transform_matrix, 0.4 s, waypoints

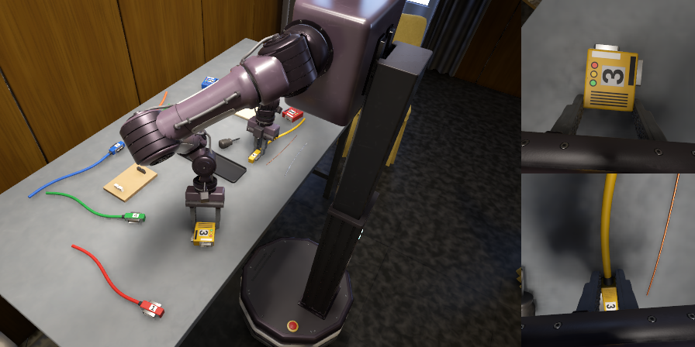R 288 -73 14, -1 18 -98, -100 -2 0, 18. L 243 311 18, -18 28 -94, 85 53 0, 59. Base. Camera -207 816 930, 33 -61 -71, -85 -53 6
right matrix: 0.021 -1.000 -0.005 0.288 -0.984 -0.021 0.178 -0.073 -0.178 0.001 -0.984 0.014; gripper: 0.018
left matrix: -0.503 0.846 -0.176 0.243 0.797 0.533 0.284 0.311 0.334 0.002 -0.942 0.018; gripper: 0.059
base: 0.000 0.000 0.000

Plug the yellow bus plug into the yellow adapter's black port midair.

right matrix: 0.030 -1.000 -0.004 0.287 -0.984 -0.031 0.175 -0.073 -0.175 -0.001 -0.985 0.014; gripper: 0.000
left matrix: -0.508 0.842 -0.184 0.242 0.791 0.540 0.287 0.312 0.341 0.001 -0.940 0.017; gripper: 0.049
